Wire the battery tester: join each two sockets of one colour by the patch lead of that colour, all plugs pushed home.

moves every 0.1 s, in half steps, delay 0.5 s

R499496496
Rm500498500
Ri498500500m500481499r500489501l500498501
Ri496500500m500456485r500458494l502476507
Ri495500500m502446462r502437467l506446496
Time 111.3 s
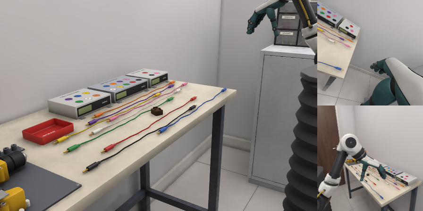C520 R602536569500600500432500573096t515488623i521606624m504606625r487607622l472604602e649552518

Rm502461457r503452448l507440467
Ri498500500m502484471l505464455
Rr501497481l501491466
Rm500499494l500501485
Rm500500495r500500498l500501496
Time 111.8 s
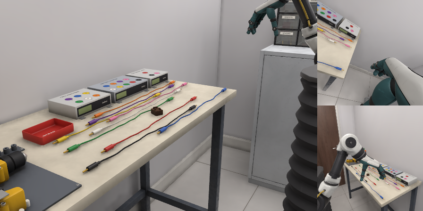C520 R602536569500600500432500573091t515488623i519605624m504582622r487588622l472596606e649552518

R498498499500502500500r500501496l500501498
R495500505499508504500
R486506515496520509500r500500498
R475512524492534514500
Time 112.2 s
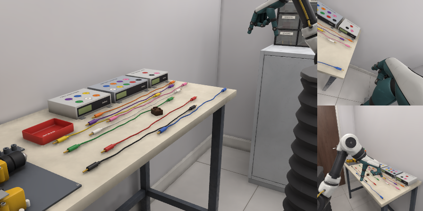C520 R602536569500600500432500573072t515488623i515605624m506543579r490540571l479538565e649552518

R466520536489546518500
R460526543489556520500
R454534548488562522500
R450540549490568522500
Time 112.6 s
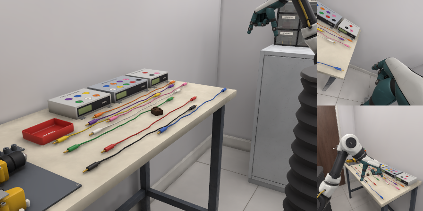C520 R601536569499600499433500574072t515488623i515606624m506543574r490540567l478539560e648552518

R446542546495570519500
R444544539497568518500
R440540530502562515500
R441536521507554512500
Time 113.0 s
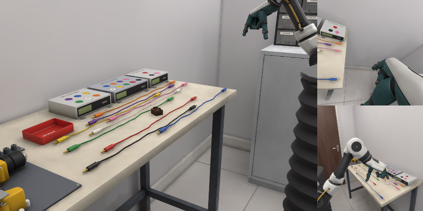C520 R595540576487599494457499590072t515488623i515606624m506543574r490540566l478539560e642553515

R441528511510546509500
R443524504513536507500
R449516497513528507500
R458510495511520505500
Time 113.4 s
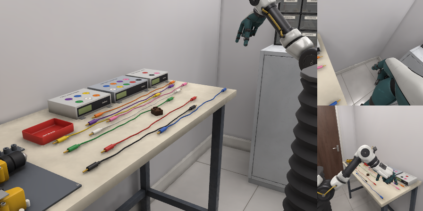C520 R585549586472596498500502600072t515488623i515606624m506543574r490540566l478539560e630553508

R469502494507512504500
R483500495
R493498496502502501500
hold
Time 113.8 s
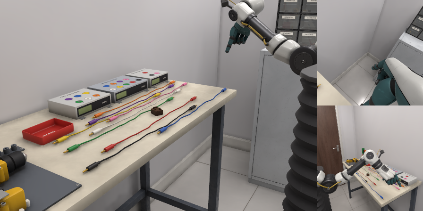C520 R573555590467593513532498595072t515488623i515606624m506543574r490540566l478539560e619551501

hold
hold
hold
R501496496
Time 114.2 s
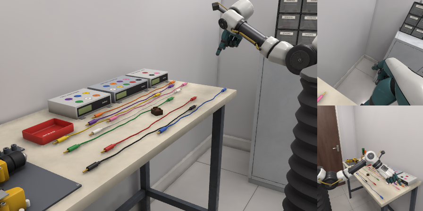C520 R566557590466592521541494591072t515488623i515606624m506543574r490540566l478539560e614549497

R502494494
R500494494
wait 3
R496510501t500506502i500494502
R491526504499502502500t500512502i500489502
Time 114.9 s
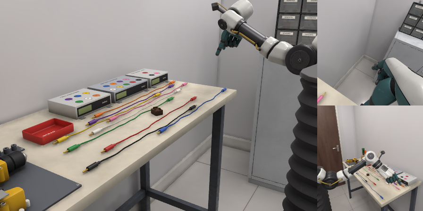C520 R566557590466591522541494591072t515488623i515606624m506543574r490540566l478539560e614549497

R484546506499508504500t500511501i500488501
R479556509500514506500t500510499i500489497
R477560508502520509500t500508495i500490491
R479554509502522509500t500510489i501488483
R484542506500522508500t501511484i501490486
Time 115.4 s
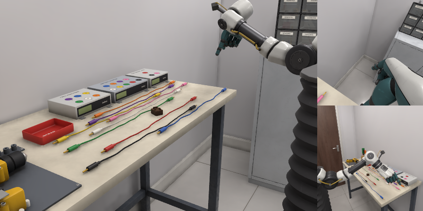C520 R566557590466591522541494591070t515489623i515604624m506543574r490540566l478539560e614549497

R489530503500520508500t501510487i501491492
R494516500t501512492i501490498
Rt500510497i501489499
Rt501511499i501495500
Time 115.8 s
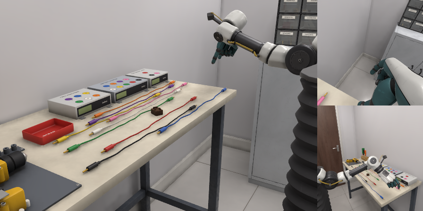C520 R562568592464590524549496587046t515504623i515586622m506543574r490540566l478539560e614549497

Rt500503500i500499500
Rt500502498i501493497m500500499r500501498l501500498
Rt500499500i500498500m500500501r500501500l501500500
Rt501502501m500500501
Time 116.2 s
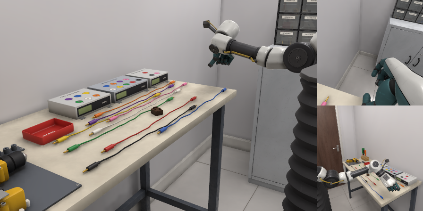C520 R559576593463588529560499580024t517519607i517572608m506543574r490540566l478539560e612548497

Rt501505499i501495499m500501500r499500500l500499500
Rt502515494i503485493m500500497r500500497l500500497 B500499503
Rt500501500i500501500m500501500r500499500l500499500 B502497510
Rt499496502i498507503m500500501r500500501l500500501 B504495520
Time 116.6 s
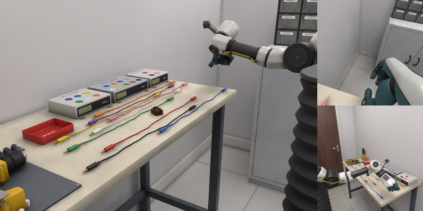C520 R559576593463588529560499580012t517527606i518565607m506543574r490540566l479539559e612548498

Ri498509504 B505493531
R498498499 B506490541
B508487550
B510485558
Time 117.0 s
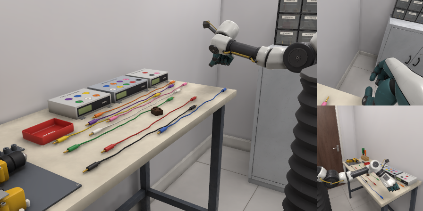C520 R559576593463588529559498580002t518534604i519557605m506544573r490540565l479539559e612548498

B511484564
B512483570
B513482575
B514481579
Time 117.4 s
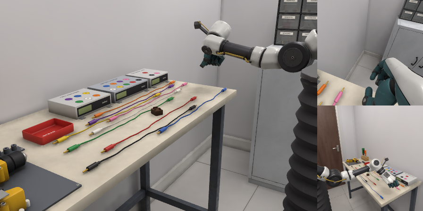C520 R546576590461588526552499585009t517530606i518564608m506544574r490540566l479539560e607548499

B514481581
B514481581
B514481580
B514481578
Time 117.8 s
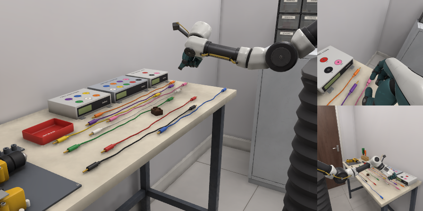C520 R519576579457588518535499593009t517530606i518564608m506544574r490540566l479539560e596548502

B513482574
B512483569
B511485563
B510486557
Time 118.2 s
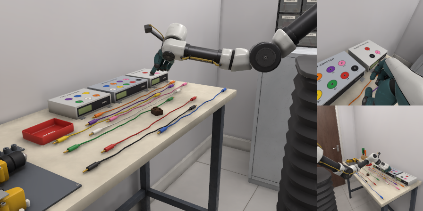C520 R488576558454588507512499599009t517530606i518564608m506544574r490540566l479539560e582548501

B508488549
B506490539
B504493530
B503495519
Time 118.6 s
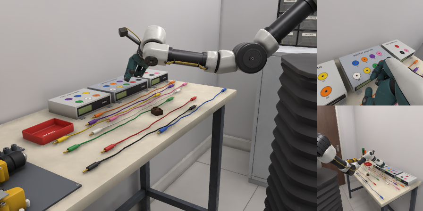C520 R465576533453588497490498599009t517530606i518564608m506544574r490540566l479539560e569548498

B502498509
hold
hold
hold
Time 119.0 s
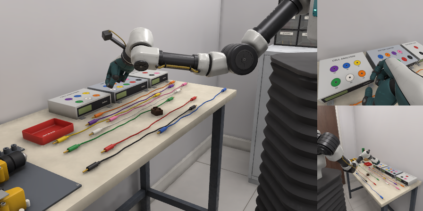C520 R452576513454588490475498597009t517530606i518564608m506544574r490540566l479539560e561548494

hold
R498512491499504502500
R494528484498508501500
R491536479498510501500
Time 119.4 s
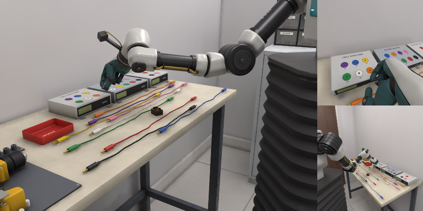C520 R450576508455588488471498596009t517530606i518564608m506544574r490540566l479539560e559548492

R492528483498510501500
R497514489
hold
R502496499499500502500
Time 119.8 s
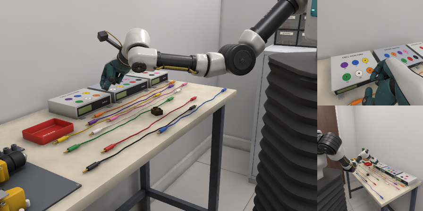C520 R450576507454588488472498596009t517530606i518564608m506544574r490540566l479539560e558547492

hold
hold
R503512495500502500500t500495500i499505500
R506530493
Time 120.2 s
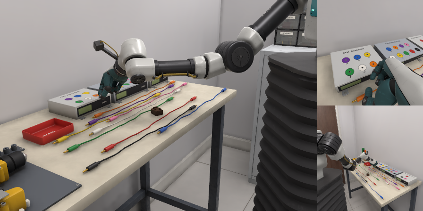C520 R448583504453588490478500598009t517530606i518564608m506544574r490540566l479539560e556545491

R506540493500502500500
R505538497
R502534499
R502534499
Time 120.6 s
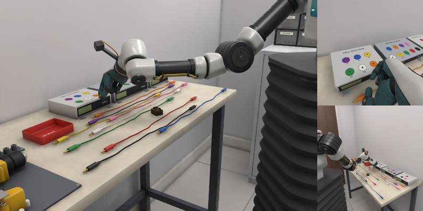C520 R448583504453587489478500598009t517530606i518564608m506544574r490540566l479539560e557545491

R502530499
R502524499
R505514497502498501500
R507506496500494500500
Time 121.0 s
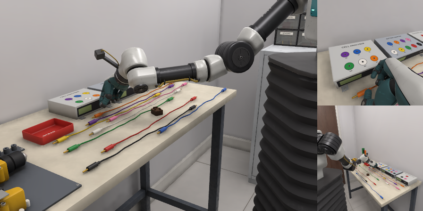C520 R449590503453587490479500598017t517525606i517569608m506544574r490540566l479539560e557545491

R510502494500482500500
R512498495500470500500
R511496497500462500500
R511496499500462500500
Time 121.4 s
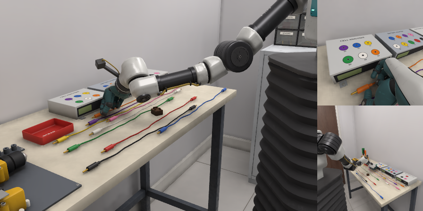C520 R449596503453587490479500598017t517525606i517569608m506544574r490540566l479539560e556545492

R509496498500460500500
R509496496499460502500
R509496496499460502500
R509496496500460500500
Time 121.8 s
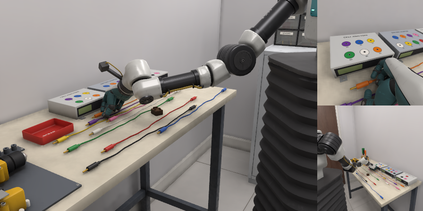C520 R450598503454588485469500595017t517525606i517569608m506544574r490540566l479539560e560549493

R509496496500460500500
R509496496500460500500
R510496494500464500500
R507494496502470501500
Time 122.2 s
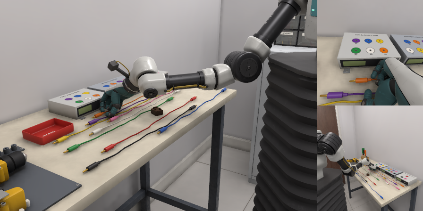C520 R452598502460588473445500584017t517525606i517569608m506544574r490540566l479539560e566555496

R505496497500482500500
hold
hold
hold
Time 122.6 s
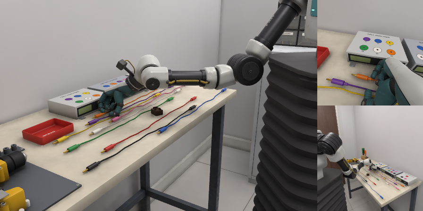C520 R454598501468587463425500566017t517525606i517569608m506544574r490540566l479539560e568558501

hold
hold
R499498498502508501500
R496498499502514501500
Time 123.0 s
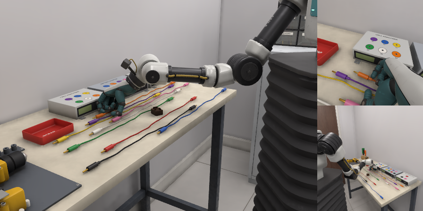C520 R454598501474587459416500555017t517525606i517569608m506544574r490540566l479539560e569558503

R497498497502514501500
R499498498500510500500
R501500498
R502500499
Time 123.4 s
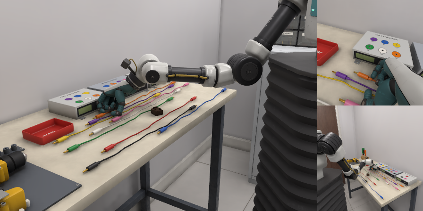C520 R454598501474587459416500555017t517525606i517569608m506544574r490540566l479539560e568558503

R502500499
R502502499
R501502498
R501496498t499500501
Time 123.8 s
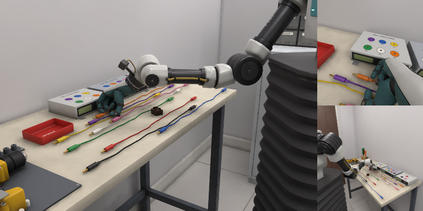C520 R453598501470588462421500561017t517525606i517569608m506544574r490540566l479539560e568557501

hold
hold
R502498499
hold
hold
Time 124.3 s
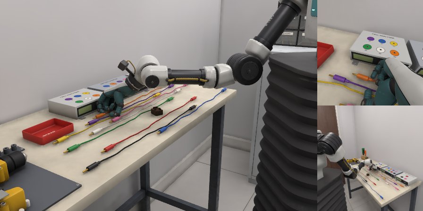C520 R453598501470588462421500562017t518525606i517569608m506544574r490540566l479539560e568557501

Rt500505500i501495500
R502500499
Ri500495500
Ri500495500
Ri501495500
Rt500503500i501495500
Rt500504500i501495500
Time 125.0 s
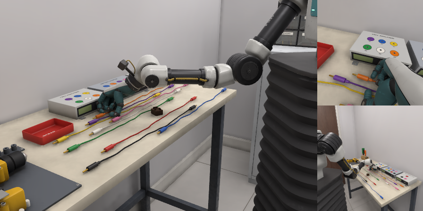C520 R453598501470588462421500562016t517525607i517568608m506544574r490540566l479539560e568557501

Rt499499500i500495500
Ri500495500
Ri500495500
Ri501495499
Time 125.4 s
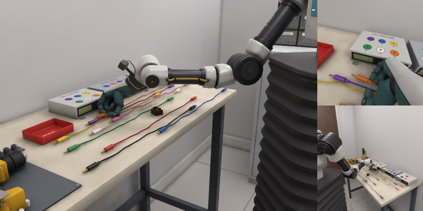C520 R454598501470588462421500562009t518528607i518562608m506544574r490540566l479539560e568557501

Ri501495499
Ri501495499
Rt500501500i500499500
Rt500505499i500498498m500500498r500500498l500500498
